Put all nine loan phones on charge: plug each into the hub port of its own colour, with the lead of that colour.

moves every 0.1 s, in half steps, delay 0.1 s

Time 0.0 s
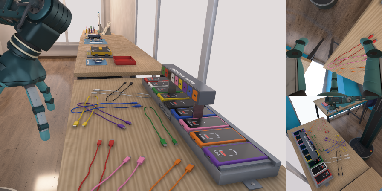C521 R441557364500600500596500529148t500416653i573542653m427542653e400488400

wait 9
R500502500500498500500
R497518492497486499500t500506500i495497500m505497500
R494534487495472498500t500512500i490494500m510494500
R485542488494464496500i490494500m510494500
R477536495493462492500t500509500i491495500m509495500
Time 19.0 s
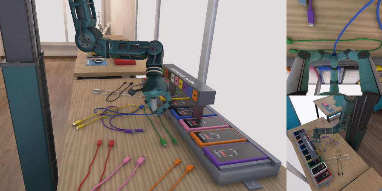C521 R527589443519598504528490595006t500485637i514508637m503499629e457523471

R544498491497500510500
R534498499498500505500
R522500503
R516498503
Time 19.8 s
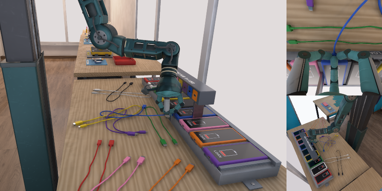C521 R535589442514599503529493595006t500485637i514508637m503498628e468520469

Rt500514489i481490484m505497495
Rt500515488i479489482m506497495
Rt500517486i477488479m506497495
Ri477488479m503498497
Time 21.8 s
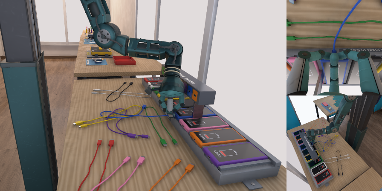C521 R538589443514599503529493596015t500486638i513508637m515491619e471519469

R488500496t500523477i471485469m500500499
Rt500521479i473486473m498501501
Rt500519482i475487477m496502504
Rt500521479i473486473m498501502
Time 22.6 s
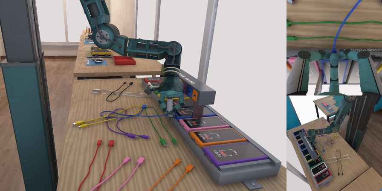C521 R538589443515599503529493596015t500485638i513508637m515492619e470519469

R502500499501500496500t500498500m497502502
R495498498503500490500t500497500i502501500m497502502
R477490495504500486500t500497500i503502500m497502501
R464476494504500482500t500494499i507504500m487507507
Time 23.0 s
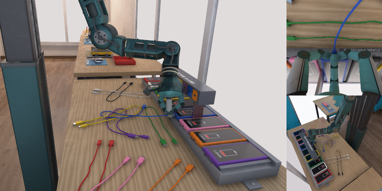C521 R537588442520598504528490595015t500483638i515509637m511493621e465521469

R456462490504500482500t500493499i509505500m476514512
R448454491504498486500t500496499i505503500m475514513
R435450497501490491500i501501500m480511510
R429456516502476495500i498499500
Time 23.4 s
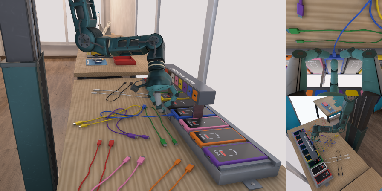C521 R526579441530595507524485596025t500477637i522513637m488507633e449524472

R439470544504456494500t500501500i497498500m494504503
R456486568506440492500
R471496582505432490500
R482502587507432491500
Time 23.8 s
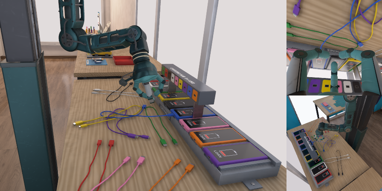C521 R516575454530593522485482597027t500478637i519511637m482511636e433524476

R484504588510432492500
R485506586512432492500
R485506586513432494500
R487514579511438496500
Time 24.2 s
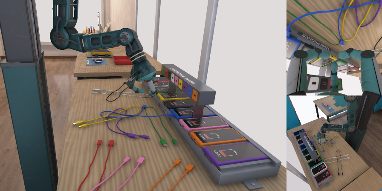C521 R512575472519589541440478577027t500478637i519511637m482511636e426523477

R491540558508454497500
R495558534506474498500
R496552514504490499500
R499536503
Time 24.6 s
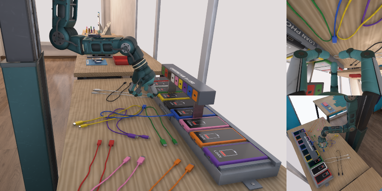C521 R511585481510587547424476561027t500478637i519511637m482511636e427523477

R500518500500500500500
hold
hold
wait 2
R502512512
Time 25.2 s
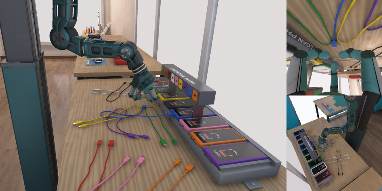C521 R511587481510587547424476561027t500478637i519511637m482511636e427524477

R505524526
R507532532
R506534530500502500500
R504532518
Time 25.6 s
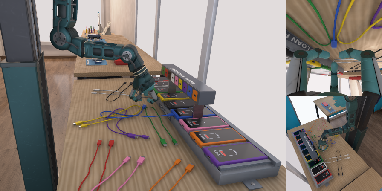C521 R512592486510587547424476561027t500478637i519511637m482511636e428524475

R499526504
R497514491
R496504482
R494500477
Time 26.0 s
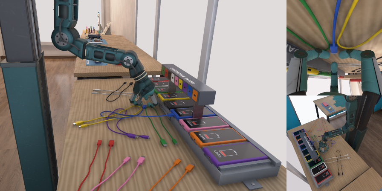C521 R512596486510587547425476561027t500478637i519511637m482511636e429524475

R494500477
R494500477
R495500480
R498502488
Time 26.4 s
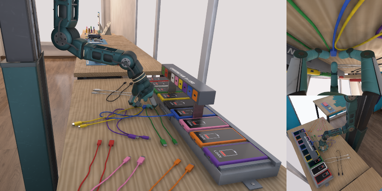C521 R511596482511587547425476561027t500478637i519511637m482511636e429524476

hold
hold
R505498513
R507498527i501501500
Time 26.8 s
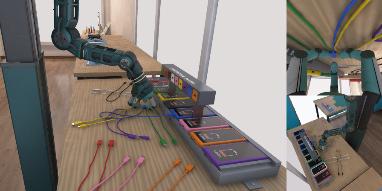C521 R510597481510587547425476561027t500478637i518511637m482511636e429524476

R510500535
R509502531
R505504513
R499504496
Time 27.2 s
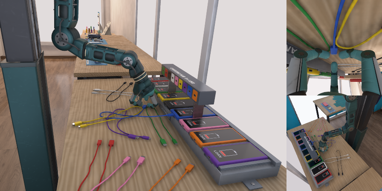C521 R512597487510588547425476561027t500478637i519511637m482511636e430524475

R497504484
R495504479
R494504477
R494502477t500498501
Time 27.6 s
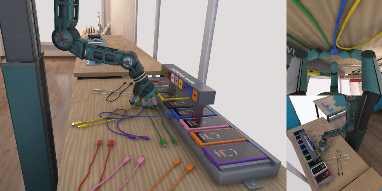C521 R512597484511587547425476561026t500480636i519511637m482511636e429524476

R494502477t500497501
R495502479
R495502487t500497502
Rt500497502
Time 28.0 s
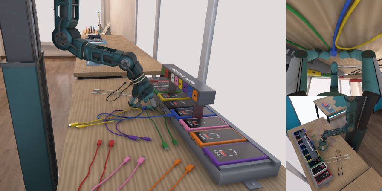C521 R511597480511587547425476561027t500479635i519511637m482511636e429524477

hold
Rt500497502
R499502498t500501502i497499500m502499500
R499500498501502502500t500504501i496497500m504498500
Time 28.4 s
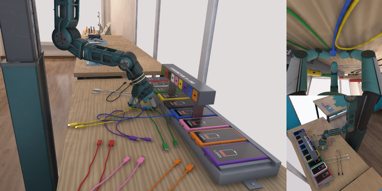C521 R511597480511587547425476561026t500479636i519511637m482511636e429524477

R501500497501504502500
R501500497500506500500t500504500i495497500m504498500
R501500497500506500500t500504500i495497500m504498500
Rt500499500i499500500m504498500
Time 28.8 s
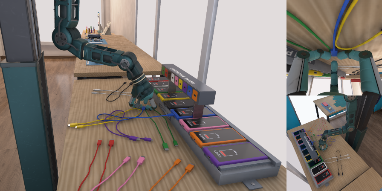C521 R511597479512587547427476564017t500483637i515509637m486508636e429524477

Rm504498500
R500502500496500501500m504498500
R502502499494500502500m504498500
R502504499490500501500m504498500
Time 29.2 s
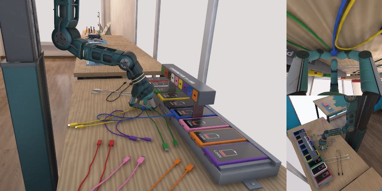C521 R511597479511589545427476565014t500482636i515509637m490505636e429524476

R500506500488500502500m504498500
R499506503487500505500m504498500
R499504503489500504500m504497500
R500494506m504497500
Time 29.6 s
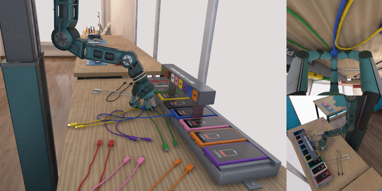C521 R511598479510592537428481567011t500482636i515509637m495503637e429524475

R501482515m504497500
R502484529t500502499i497498498m502499498
R501494540t500506497i492496495m505497494
R502506537t500503500i498499500m502499500
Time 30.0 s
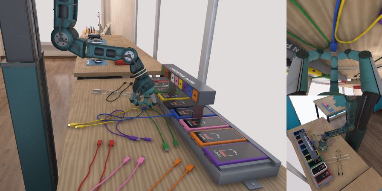C521 R511595484510593536428481567005t500484635i513507635m499501635e429524474

R503514527t500504501i497498501m497501502
R503512514t500503502i497498502
R501506504500500500500t500505501
R500500500t500505500i495497499
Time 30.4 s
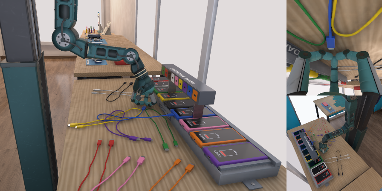C521 R512597488510593536428481567002t500488637i510506637m496502637e430524473

Rt500506500i495497499
Rt500499499i500500499m494503499
R500498500t500493499i506503499m490506499
R500494500t500487500i510506499m487508499
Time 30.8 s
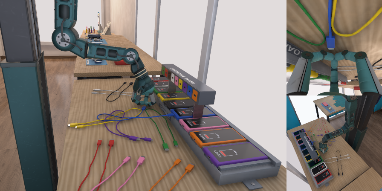C521 R512597488510593536428481567005t500488637i510506637m492505636e430524473

R500494500t500490500
R502496499
R502498495508500499500
R505502490516500497500
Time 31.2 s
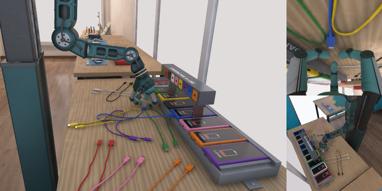C521 R512596487510592538428480566026t500478637i518511637m482511636e430524473

R504504486516500497500
R502502482513502495500
R499500479
R496502476504500499500
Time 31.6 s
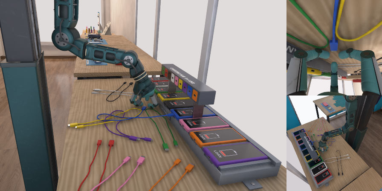C521 R512596484513588547428476565027t500478637i519511637m481511636e429524475

R493502475
R493500475
R494500477498504501500
R495500480498508501500
